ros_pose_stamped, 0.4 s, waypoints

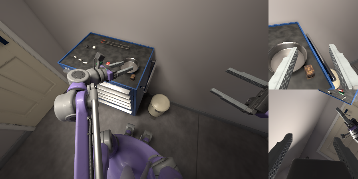R 293 -202 1237, 40 91 -7, -87 35 -36, 80. L 322 187 1134, 85 -38 -35, -35 -92 16, 60. Camera 20 23 1497, 44 17 -88, 36 -93 0
right_pose: {position: {x: 0.2932, y: -0.2016, z: 1.2366}, orientation: {x: -0.506, y: 0.528, z: 0.263, w: 0.629}}
right_gripper: {position: 0.0800}
left_pose: {position: {x: 0.3223, y: 0.1868, z: 1.1340}, orientation: {x: 0.815, y: -0.104, z: 0.545, w: 0.165}}
left_gripper: {position: 0.0600}

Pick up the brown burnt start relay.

right_pose: {position: {x: 0.2933, y: -0.2015, z: 1.2366}, orientation: {x: -0.506, y: 0.529, z: 0.263, w: 0.629}}
left_pose: {position: {x: 0.3219, y: 0.1763, z: 1.0889}, orientation: {x: 0.904, y: -0.088, z: 0.407, w: 0.101}}
left_gripper: {position: 0.0550}
